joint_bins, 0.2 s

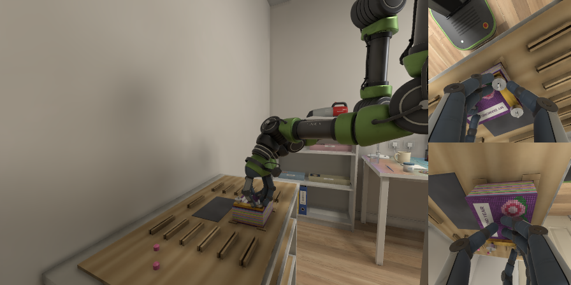R joints -35 -8 88 -27 -29 -119, 450 45 87, 19 39 -90, -98 4 -19, 4, tips 0 -11 145, 12 10 146, -12 10 146. L joints -26 -8 95 -39 -82 -95, 413 133 92, 0 -1 -100, 57 82 -1, 21, tips 0 20 145, 12 -18 146, -12 -17 146. Torso joints 806. Base. Camera 241 731 357, 48 -87 -11, -88 -48 -3

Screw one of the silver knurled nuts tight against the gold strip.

128 128 128 128 128 128 26 128 128 128 128 128 128 128 128 128 132 143 112 140 80 190 25 128 122 126 128 132 127 128 132 127 128 128 128 128
